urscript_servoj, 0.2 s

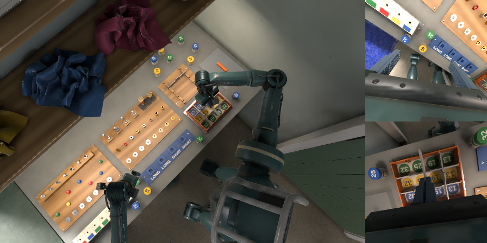R joints 57 86 -60 110 -77 103 -132, 299 -409 95, -34 14 -93, 39 92 0, 2. L joints 108 26 -91 89 106 -97 64, 472 90 231, 0 0 -100, 0 -100 0, 110. Torso joints 277. Base. Camera 292 -33 1239, 9 -21 -97, -93 -38 0
servoj([0.9883, 1.5091, -1.0400, 1.9174, -1.3453, 1.7959, -2.3105]) # right
rq_move(250) # right
servoj([1.8789, 0.4585, -1.5910, 1.5575, 1.8473, -1.6899, 1.1129]) # left
rq_move(0) # left
set_torso([0.277])
set_base([0.000, 0.000, 0.0000])

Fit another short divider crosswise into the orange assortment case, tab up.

servoj([0.9590, 1.5044, -1.0596, 1.9097, -1.3641, 1.7533, -2.3310]) # right
rq_move(255) # right
set_base([0.000, 0.000, -0.0001])
